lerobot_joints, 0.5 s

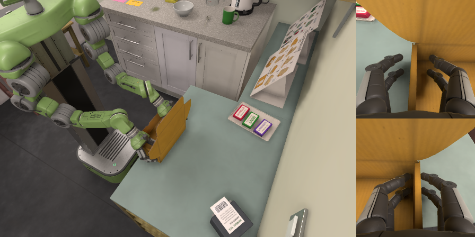R joints -16 -36 76 67 1 -73 130, 592 -127 32, 74 -9 -67, -6 -100 7, 18, tips 19 -17 146, 18 17 146, -18 17 146, -18 -19 147. L joints -15 -28 64 75 9 -74 123, 605 99 37, 76 -3 -65, -5 -100 -2, 54, tips 18 35 147, 18 -35 147, -18 -34 147, -18 34 147. Torso joints 584. Base. Camera 940 -464 976, -31 50 -81, 88 48 -4
{"right_j1.pos": -16.1, "right_j2.pos": -36.1, "right_j3.pos": 76.0, "right_j4.pos": 66.7, "right_j5.pos": 1.0, "right_j6.pos": -73.2, "right_j7.pos": 130.0, "right_grip.pos": 14, "right_thumb_x.pos": 18.8, "right_thumb_y.pos": -17.0, "right_thumb_z.pos": 146.4, "right_index_x.pos": 18.4, "right_index_y.pos": 17.1, "right_index_z.pos": 146.5, "right_middle_x.pos": -18.4, "right_middle_y.pos": 17.5, "right_middle_z.pos": 146.2, "right_ring_x.pos": -18.4, "right_ring_y.pos": -19.3, "right_ring_z.pos": 146.7, "left_j1.pos": -15.2, "left_j2.pos": -28.2, "left_j3.pos": 64.1, "left_j4.pos": 75.0, "left_j5.pos": 9.4, "left_j6.pos": -73.8, "left_j7.pos": 123.0, "left_grip.pos": 43, "left_thumb_x.pos": 18.4, "left_thumb_y.pos": 35.1, "left_thumb_z.pos": 147.0, "left_index_x.pos": 18.4, "left_index_y.pos": -34.6, "left_index_z.pos": 147.0, "left_middle_x.pos": -18.4, "left_middle_y.pos": -34.4, "left_middle_z.pos": 146.6, "left_ring_x.pos": -18.4, "left_ring_y.pos": 34.2, "left_ring_z.pos": 146.7, "t1.pos": 584.0, "forward.pos": 0.0, "left.pos": 0.0, "turn_left.pos": 0.0}

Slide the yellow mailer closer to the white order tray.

{"right_j1.pos": -16.5, "right_j2.pos": -36.6, "right_j3.pos": 75.4, "right_j4.pos": 67.7, "right_j5.pos": -0.9, "right_j6.pos": -71.7, "right_j7.pos": 130.6, "right_grip.pos": 2, "right_thumb_x.pos": 18.8, "right_thumb_y.pos": -9.2, "right_thumb_z.pos": 146.4, "right_index_x.pos": 18.4, "right_index_y.pos": 9.2, "right_index_z.pos": 146.6, "right_middle_x.pos": -18.4, "right_middle_y.pos": 10.0, "right_middle_z.pos": 146.2, "right_ring_x.pos": -18.4, "right_ring_y.pos": -10.1, "right_ring_z.pos": 146.6, "left_j1.pos": -9.0, "left_j2.pos": -26.5, "left_j3.pos": 78.6, "left_j4.pos": 71.8, "left_j5.pos": 27.2, "left_j6.pos": -98.5, "left_j7.pos": 123.9, "left_grip.pos": 88, "left_thumb_x.pos": 18.4, "left_thumb_y.pos": 63.7, "left_thumb_z.pos": 147.1, "left_index_x.pos": 18.4, "left_index_y.pos": -63.8, "left_index_z.pos": 147.3, "left_middle_x.pos": -18.4, "left_middle_y.pos": -63.6, "left_middle_z.pos": 146.9, "left_ring_x.pos": -18.4, "left_ring_y.pos": 64.4, "left_ring_z.pos": 146.9, "t1.pos": 584.4, "forward.pos": 0.2, "left.pos": 0.0, "turn_left.pos": 0.0}
